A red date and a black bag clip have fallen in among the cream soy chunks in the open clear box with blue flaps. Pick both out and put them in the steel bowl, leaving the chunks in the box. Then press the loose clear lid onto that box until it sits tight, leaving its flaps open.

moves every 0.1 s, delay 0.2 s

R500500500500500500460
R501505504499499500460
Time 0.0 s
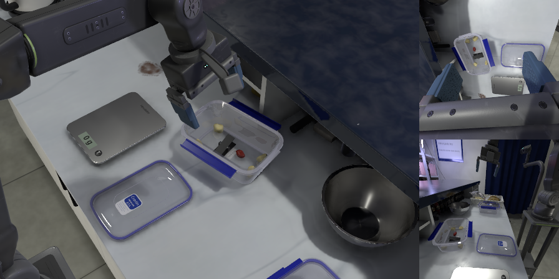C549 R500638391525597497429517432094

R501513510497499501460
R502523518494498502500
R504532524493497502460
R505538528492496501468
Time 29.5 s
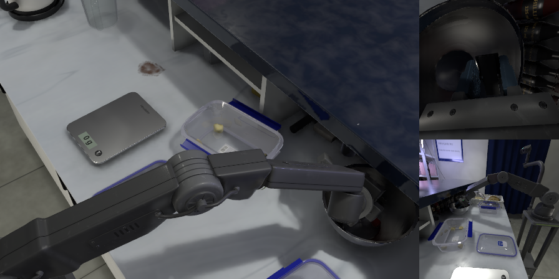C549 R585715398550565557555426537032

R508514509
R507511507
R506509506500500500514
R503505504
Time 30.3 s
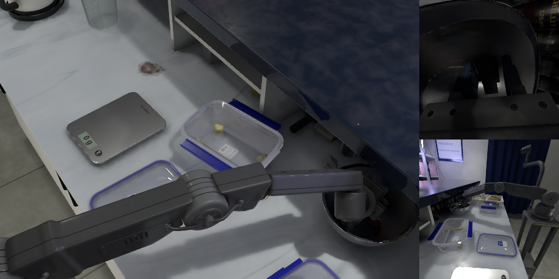C549 R590724403550566557555426538043

hold
hold
R496493495500500501500
R490483489499500502500
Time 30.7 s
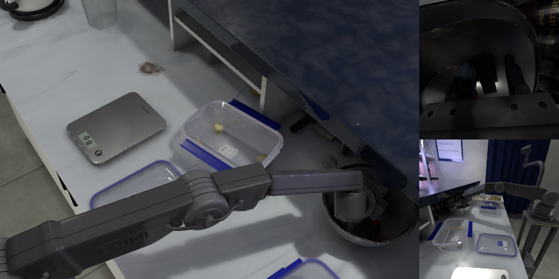C549 R589724403550566557555426538046

R485471482499500502500
R480465478
R478460474
R476458473501500500500
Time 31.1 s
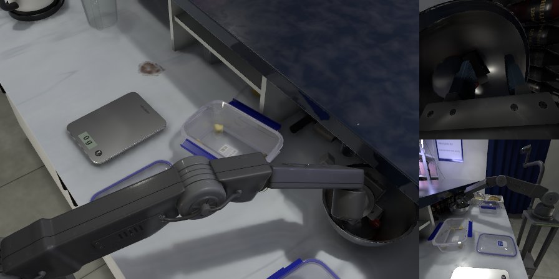C549 R585715398548567556557427538046

R472460476502503500500
R468466482502507500504
R465479493502513502500
R464491502503517504500
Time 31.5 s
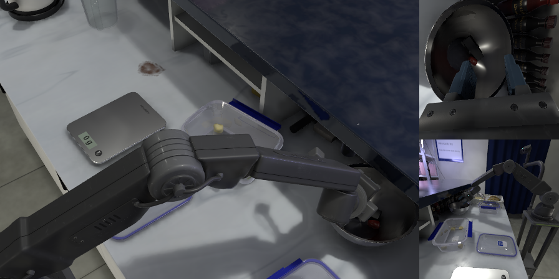C549 R574699388550566556558426535046

R463498508503518505500
R463500509503519505500
R462501510502519504500
R460501510501519504500
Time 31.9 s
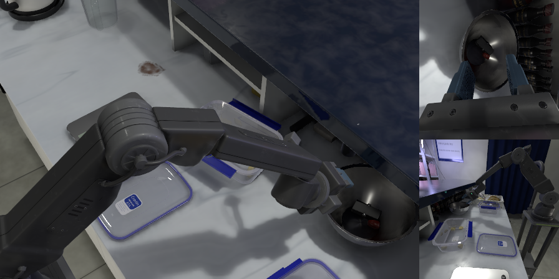C549 R559695389559567546568428518050

R459501510500519503500
R457501510500519502500
R456501510499519502500
R454500511498520502500
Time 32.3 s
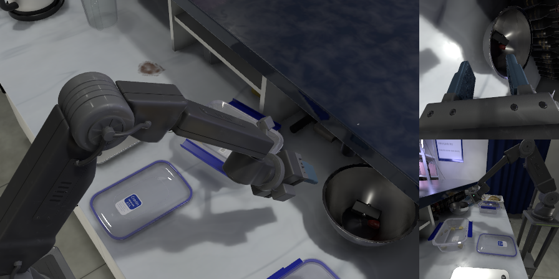C549 R543695393566569529573431497050

R453501511497520502500
R452501511497519501500
R452500511497519500500
R451499511496519499500
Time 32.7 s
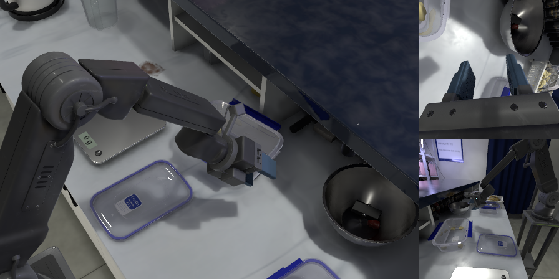C549 R523695397570571508571433478050

R450500511495519499500
R450501511495519499500
R451500511494519499500
R452499511494518499500
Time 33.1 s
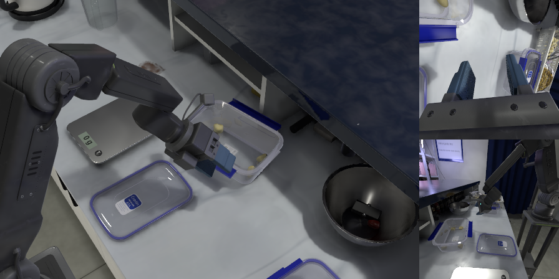C549 R503695402570570484562430464050

R453500511494518499500
R454500511493518499500
R455502511492518499500
R456505510492518499500
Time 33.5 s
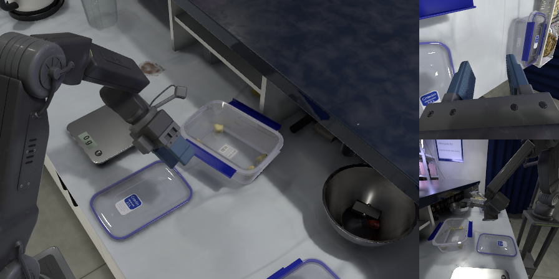C549 R482695406564566461550425455050

R459517509492517499500
R465530508493515500500
R476540506495510500500
R488542503498505500500
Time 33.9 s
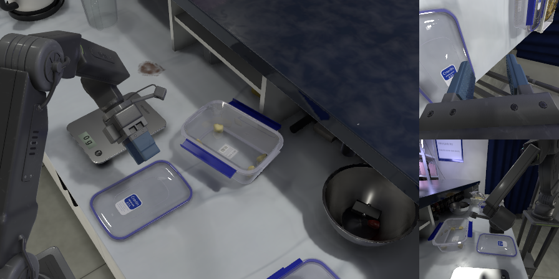C549 R464699410552559439537419454050

R496536501
R500525500
R500513500
hold
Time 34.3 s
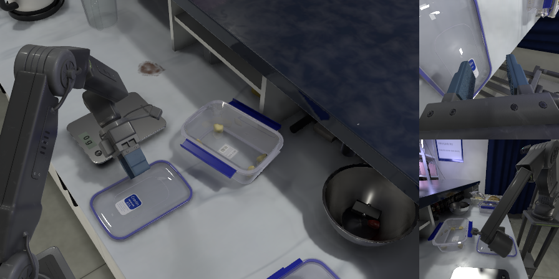C549 R459714411548557433534418454050

hold
hold
R501509500
R501517500
R501519499
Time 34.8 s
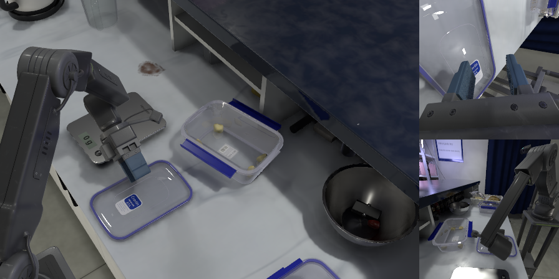C549 R459716411548557434534418454050

R501514496
R501508487500499499500
R500503477499498499500
R500503467499497499500
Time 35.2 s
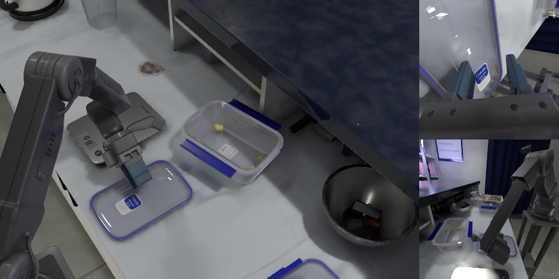C549 R460723411548557434534418454050

R501503461498497498500
R501503458498497499500
R501503458498497499500
R501503458498497500500
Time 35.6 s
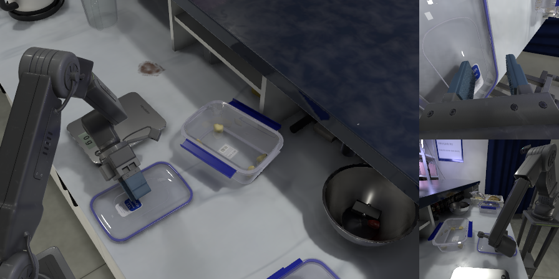C549 R460723401551557436534418454049

R501503458
R500503457498498500500
R500503458498499501500
R500503463
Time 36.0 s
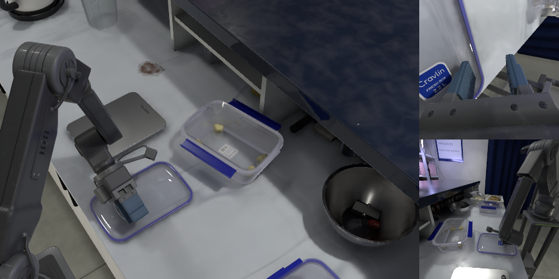C549 R459723387553557438536418455049

R500503475
R500503487500500500500
hold
hold
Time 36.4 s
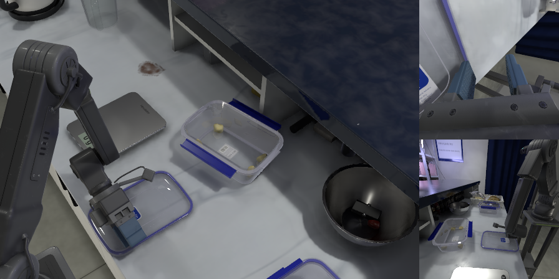C549 R459723373553557437537418457049

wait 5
R501496503
R501490510
R502490524499499499500
R502496537499499498500
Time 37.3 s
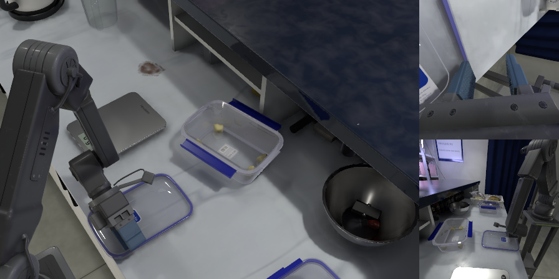C549 R459723372553557437537418456050

R503500546499500498500
R503500549499502498500
R503500550499503499500
R503500550500503500500
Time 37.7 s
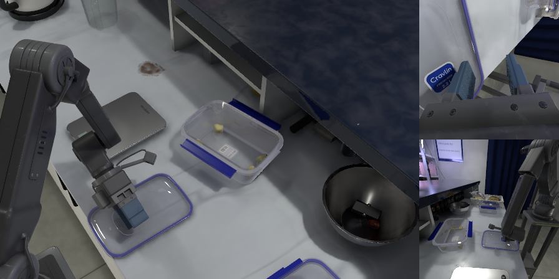C549 R460720386554556437536417457050

R503500549501503501500
R503501546502503502500
R502504538501503502500
R501508529501503501500
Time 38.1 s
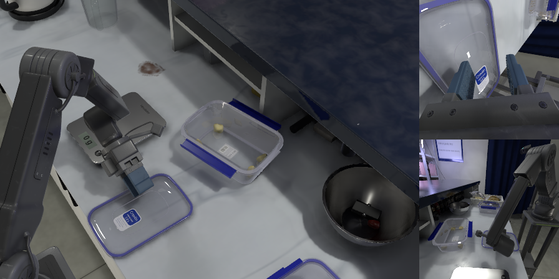C549 R462720407551555434533417456050

R501512517
R501513505
R499509493500499500500
R498504483500498500500
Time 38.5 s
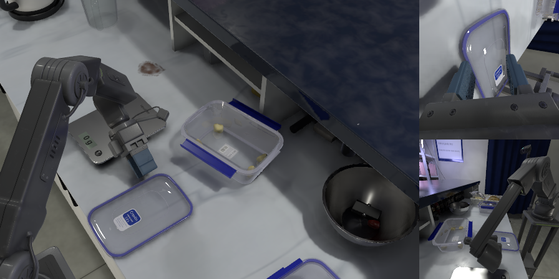C549 R462723419548557433533418454050

R497500478500498500500
R497500476500498500500
R496500476500498500500
R496500476500498499500
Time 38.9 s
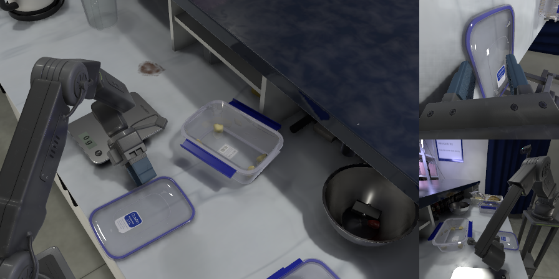C549 R461725414549557434534418454050

R497500476
R497500476500498500500
R497501476
R496501476500499501500
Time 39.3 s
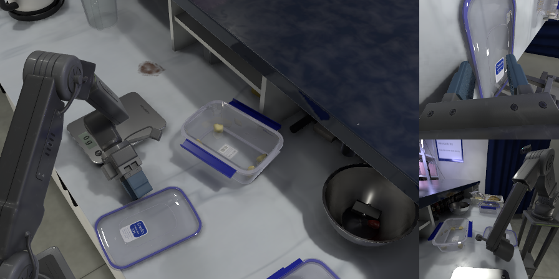C549 R460725404551556435534417455050

R497501478500499501500
R497500482
R499500490
hold
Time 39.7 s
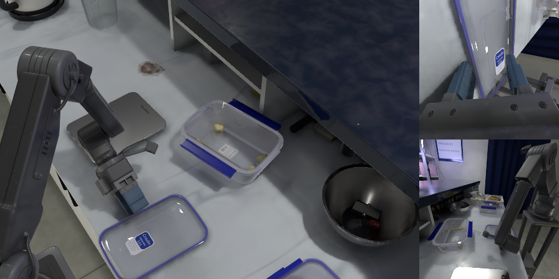C549 R458725394552557437536418456050

hold
R500501500
hold
R499495500
R499486501
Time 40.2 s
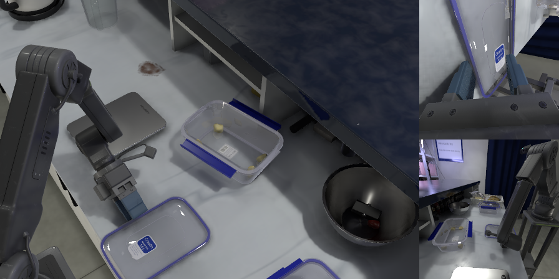C549 R458725392552557437537418456050

R506478502500500500540
R518477503500501500540
R532482504500501501540
R543490504500501501540
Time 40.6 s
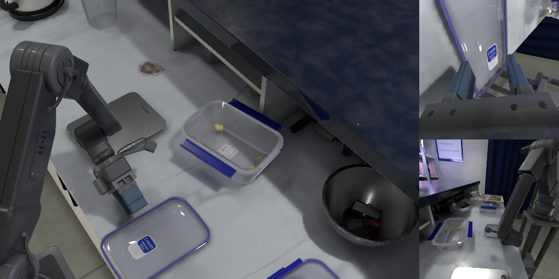C549 R460719392552557437537418456050

R550496504500501501540
R552499504500501500538
R552499504500500499500
R551499504500499499500
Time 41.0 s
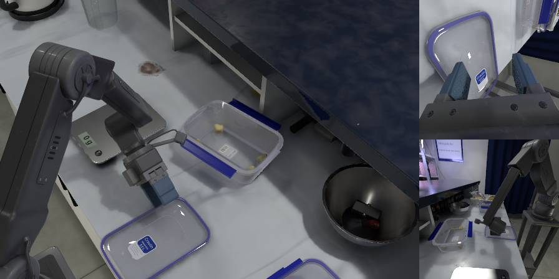C549 R478715394550558436537419455070

R545501504500498499500
R535505503500498499500
R522510502
R510514501
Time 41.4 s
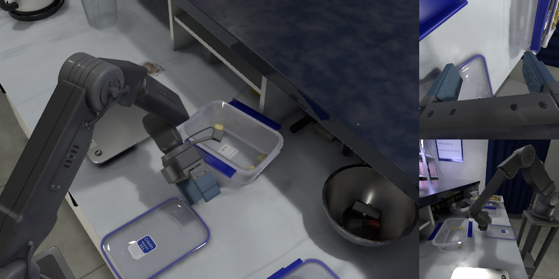C549 R497715395551558436537418456094

R500512498
R492506494
R488502491
R487500490
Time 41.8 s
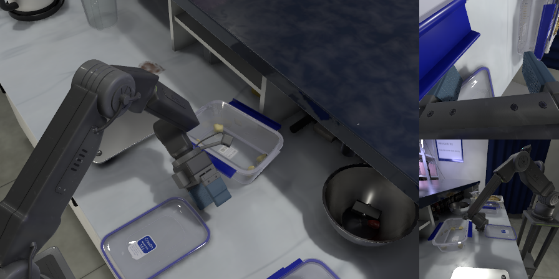C549 R501720395552557436537418456094

R486500489
R486500489
R487500489
R487500489
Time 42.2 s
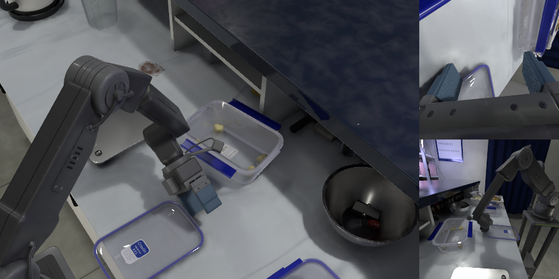C549 R495720391552557437537418456094

R487500489
R488500490
R491500493
hold
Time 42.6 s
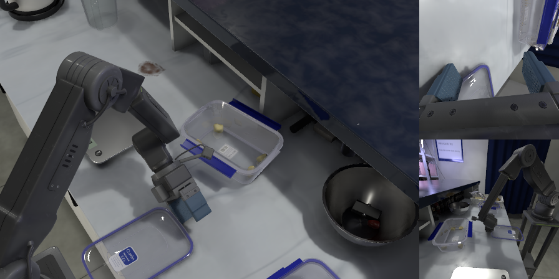C549 R490720386552557437537418456094

R499500499
hold
hold
R500490500500500500497
R498481500
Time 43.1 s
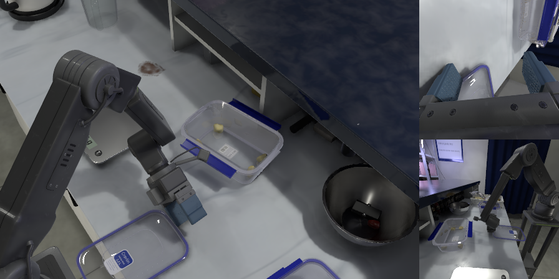C549 R488720385552558437537418456094

R485481499499502500500
R469488496497503500500
R456496493496504499500
R450502492496504499497
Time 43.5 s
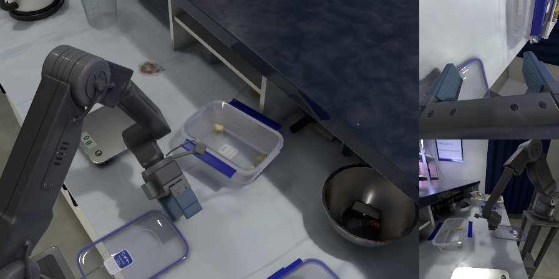C549 R484714385551557435536418456091

R447505492495503499500
R446505491494502498497
R446505491494501496500
R447505491494500495497
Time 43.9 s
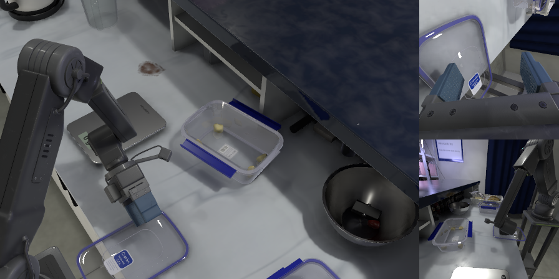C549 R464714381549552430533414460085

R448505492494498495500
R450506492494497494497
R459511495494497493500
R471517498492498492497
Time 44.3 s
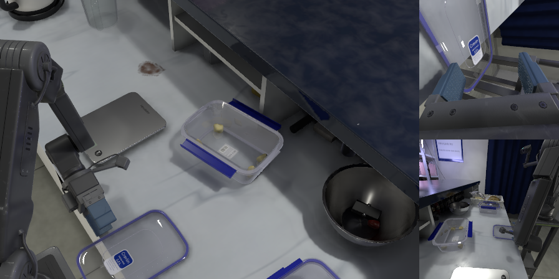C549 R442716378554542427527409468079

R483523501491499492500
R492526503491499492497
R497524504492500494500
R498519503494500495497
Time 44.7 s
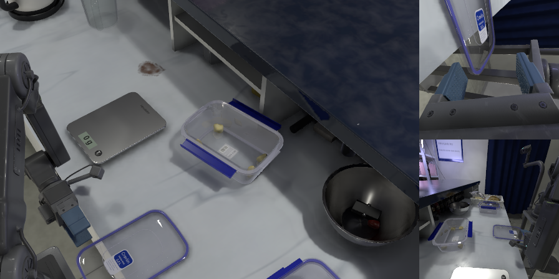C549 R431724377560527425517404479073

R499511502
R500504501499500499497
hold
R500500500500500500497
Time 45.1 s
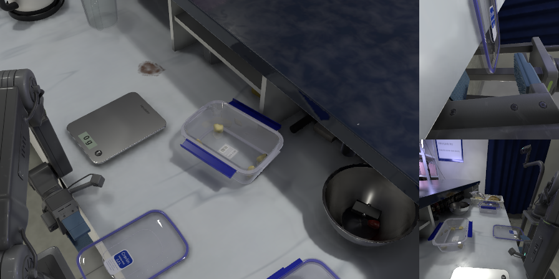C549 R430730378562517423511401487067

hold
R500500499500500500497
hold
R500500500500500500497
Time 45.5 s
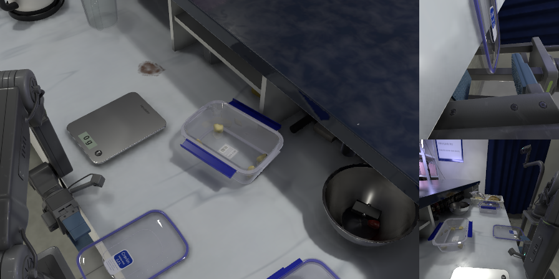C549 R430730378561517423511401487061

hold
R500500500500500500497
hold
R501500499500500500495
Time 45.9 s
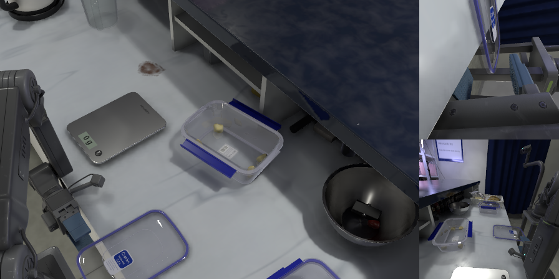C549 R430730378561517423511401487055

R504501496
R507502491
R509502489
R508502490
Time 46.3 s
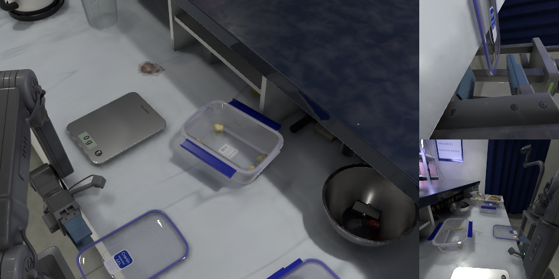C549 R432730377561517423511401487050

R505501494
hold
hold
R500500500500500500495
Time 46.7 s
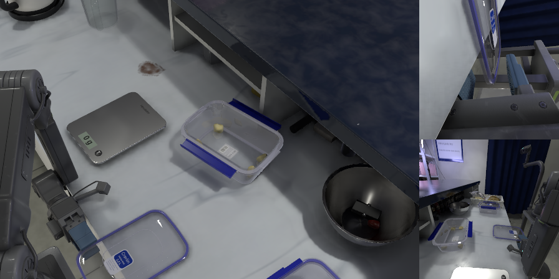C549 R434731374561517423511401487050

hold
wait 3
R500500500500500500495
hold
R500500500500500500495
